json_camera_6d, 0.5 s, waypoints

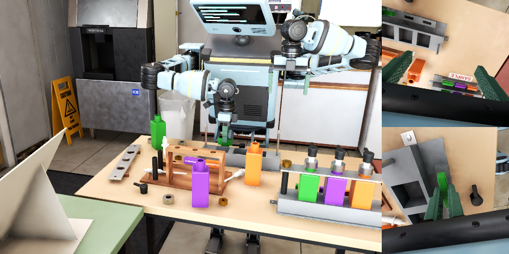R 139 47 1357, 0 94 34, 26 -33 91, 11. L 347 -132 1202, 0 94 35, 97 8 -23, 110. Base. Camera 576, 0 -94 -34
{"right": {"position": [0.139, 0.047, 1.357], "rotation": [-0.965, -0.090, 0.244, 0.260, -0.331, 0.907], "gripper": 0.011}, "left": {"position": [0.347, -0.132, 1.202], "rotation": [0.242, -0.336, 0.910, 0.970, 0.081, -0.228], "gripper": 0.110}, "base": [0.000, 0.000, 0.000]}

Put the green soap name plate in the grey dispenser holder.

{"right": {"position": [0.139, 0.058, 1.359], "rotation": [-0.963, -0.085, 0.255, 0.269, -0.332, 0.904], "gripper": 0.000}, "left": {"position": [0.347, -0.132, 1.202], "rotation": [0.242, -0.336, 0.910, 0.970, 0.081, -0.228], "gripper": 0.110}, "base": [0.000, 0.000, 0.000]}
